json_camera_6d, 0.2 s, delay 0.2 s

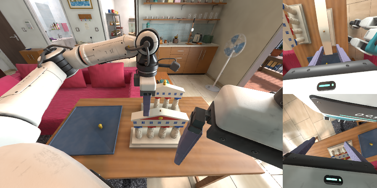R 138 149 167, 0 79 61, -87 -30 39, 128. L 20 61 416, 1 79 62, 0 62 -79, 55. Base. Camera 594, 0 -79 -61
{"right": {"position": [0.138, 0.149, 0.167], "rotation": [-0.487, 0.532, -0.693, -0.873, -0.298, 0.385], "gripper": 0.128}, "left": {"position": [0.020, 0.061, 0.416], "rotation": [1.000, -0.003, -0.007, -0.003, 0.615, -0.788], "gripper": 0.055}, "base": [0.000, 0.000, 0.000]}

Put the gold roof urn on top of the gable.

{"right": {"position": [0.138, 0.149, 0.167], "rotation": [-0.487, 0.532, -0.692, -0.873, -0.297, 0.386], "gripper": 0.128}, "left": {"position": [-0.076, 0.085, 0.445], "rotation": [1.000, 0.010, -0.014, -0.017, 0.609, -0.793], "gripper": 0.034}, "base": [0.000, 0.000, 0.000]}
